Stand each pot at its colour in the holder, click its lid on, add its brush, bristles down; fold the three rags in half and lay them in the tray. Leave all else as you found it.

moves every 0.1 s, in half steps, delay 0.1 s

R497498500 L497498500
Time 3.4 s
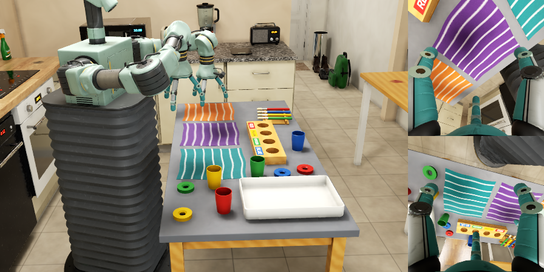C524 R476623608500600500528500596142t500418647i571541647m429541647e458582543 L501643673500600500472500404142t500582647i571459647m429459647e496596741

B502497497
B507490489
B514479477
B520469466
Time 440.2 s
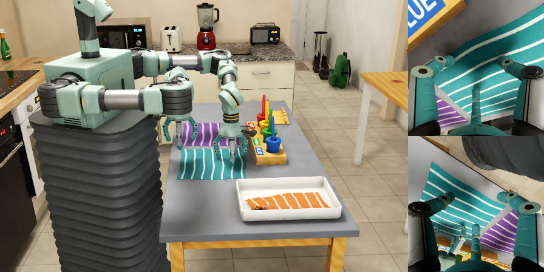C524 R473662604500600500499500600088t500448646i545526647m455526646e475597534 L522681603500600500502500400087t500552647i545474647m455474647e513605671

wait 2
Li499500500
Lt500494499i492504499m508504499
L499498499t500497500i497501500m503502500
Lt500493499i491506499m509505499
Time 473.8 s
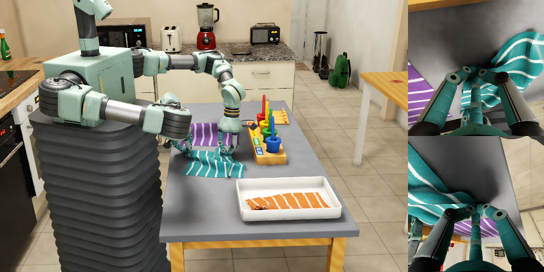C524 R478682623524592531451485586000t500496646i503505647m493504646e473617537 L520681613491599486540491409000t500505646i505497648m495497648e506608688

L531500534
L536502540
L536500540
L531500534
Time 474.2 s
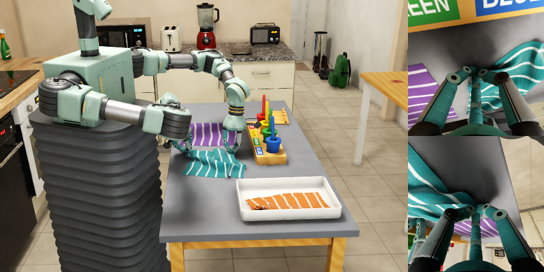C524 R478682623524592531451485586000t500496646i503505647m493504646e473617537 L526681619491599486540491409000t500505646i505497648m495497648e504608691

L524500527
L515500516
hold
hold
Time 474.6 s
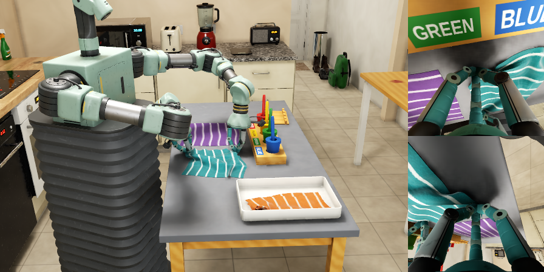C524 R478682623524592531451485586000t500496646i503505647m493504646e473617537 L529681622491599486540491409000t500505646i505497648m495497648e504607692

L500500503
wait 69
L501500504499500496500
R497500503 L502500509499502493500
R497500506 L509500516499504487500
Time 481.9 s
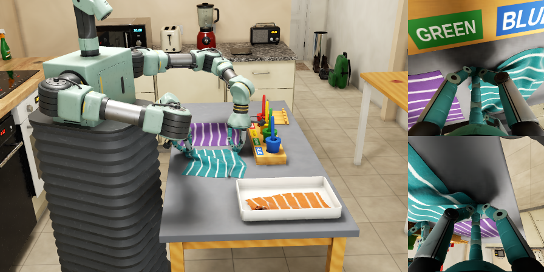C524 R478682623524592531451485586000t500496646i503505647m493504646e473617537 L529681623492599485539489409000t500505646i505497648m495497648e503607693

R498502510 L513500520498506483500
R498502513 L514500525498506480500
R498502513 L514500525495506480500
R498502513 L512500522498506483500
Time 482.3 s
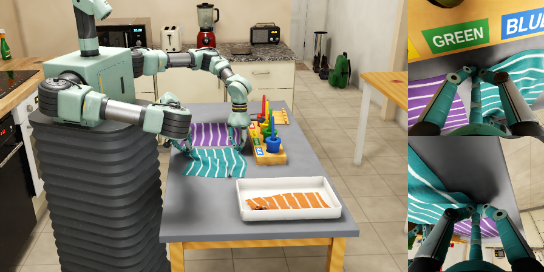C524 R478682624524592530451485586000t500496646i503505647m493504646e474617538 L532681626502599484535484408000t500505646i505497648m495497648e501607697

L509500516496504487500
R498502507
hold
L499500501501500499500
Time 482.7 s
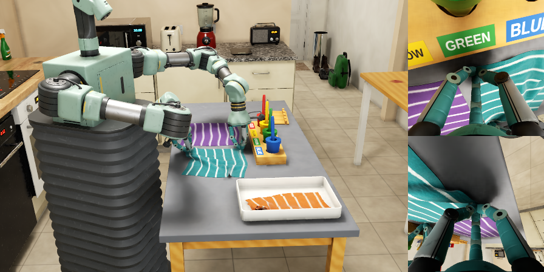C524 R478682625524592530451485586000t500496646i503505647m493504646e474617539 L534681628507598482532481407000t500505646i505497648m495497648e499607700

hold
hold
hold
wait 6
R497492503e501492501
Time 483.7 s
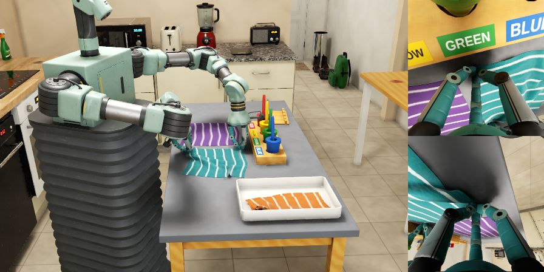C524 R478682625524592530451485586000t500496646i503505647m493504646e474617539 L534681628507598483532481407000t500505646i505497648m495497648e499607700

R497482500e503484497
R498468489500502503500e505470487
R497458470498506504500t500527480i467477467m532482470e503472473 L499500501
R497458443498512510500t500530477i465476462m535480465e500470449
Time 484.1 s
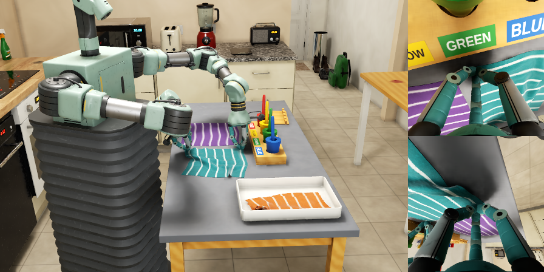C524 R478678624523593530452484586000t500496646i503505647m493504646e474613538 L534681628507598483532481407000t500505646i505497648m495497648e499607700

R495464420498516513500
R496472404496520517500t500529477
R496476398496522517500
R502484395495522518500
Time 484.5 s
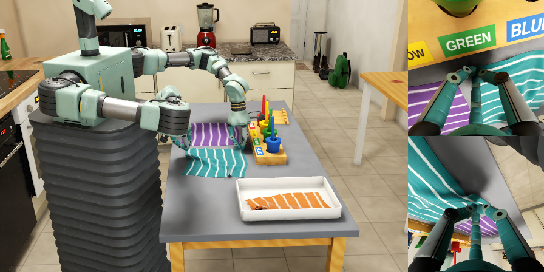C524 R478673609518595526463482591000t500496646i503505647m493503646e473609525 L534681628507598483532481407000t500505646i505497648m495497648e499607700

R505494395493524519500t500524482i470480471m530483473
R509508400493524519500t500518487i477484479m523488481
R512516409492522518500t500512492i484488487m516492489
R509522427492518515500t500505496i492494494m508497495
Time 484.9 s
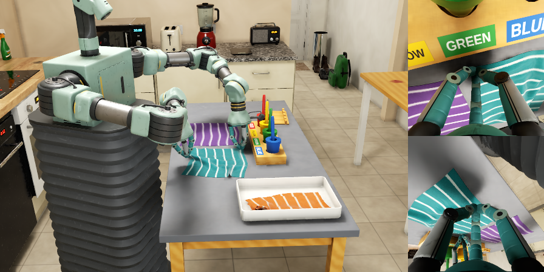C524 R479673592511597521478482596000t500495646i504505647m493504646e468609510 L534681628507598483532481407000t500505646i505497648m495497648e499607700

R507524445494514511500t500501498i497497497m502499498
R503528465
R501530480i496497498m503499498
R499530490
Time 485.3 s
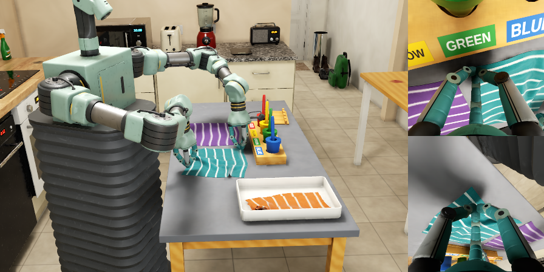C524 R480678584507598518485484597000t500493646i505505647m491504646e465612505 L534681628507598483532481407000t500505646i505497648m495497648e499607700

R499528496
R497518497
R499508499500500500500
Rt500509496i489493493m510495494
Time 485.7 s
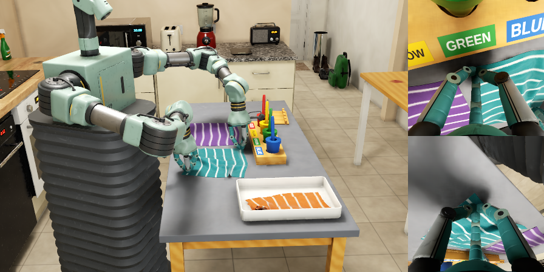C524 R480682584507598517485484597000t500494645i504505647m491504646e465614505 L534681628507598483532481407000t500505646i505497648m495497648e499607700

Rt500520488i476485480m524487482
Rt500529480i466479465m534481468
Rt500529479i465477464m535481467
hold
Rt500528479
hold
hold
Rt500529479i466475463
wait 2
R495500494m536481467e497496494
R492500483e492494483
